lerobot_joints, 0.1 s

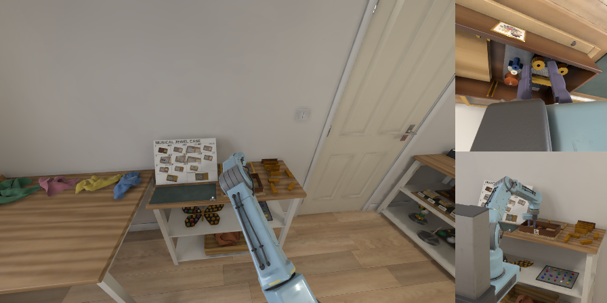R joints -19 68 -36 59 17 75 112, 733 49 851, 0 1 -100, -53 85 0, 25. Torso joints 525. Base. Camera 30 176 1535, 85 -8 -52, -10 -100 0
{"j1.pos": -19.3, "j2.pos": 67.8, "j3.pos": -36.5, "j4.pos": 59.3, "j5.pos": 17.5, "j6.pos": 74.7, "j7.pos": 111.6, "grip.pos": 34, "t1.pos": 524.7, "forward.pos": 0.0, "left.pos": 0.0, "turn_left.pos": 0.0}

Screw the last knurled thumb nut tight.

{"j1.pos": -16.5, "j2.pos": 66.7, "j3.pos": -29.2, "j4.pos": 57.7, "j5.pos": 10.7, "j6.pos": 73.0, "j7.pos": 86.8, "grip.pos": 34, "t1.pos": 524.7, "forward.pos": 0.0, "left.pos": 0.1, "turn_left.pos": 0.0}
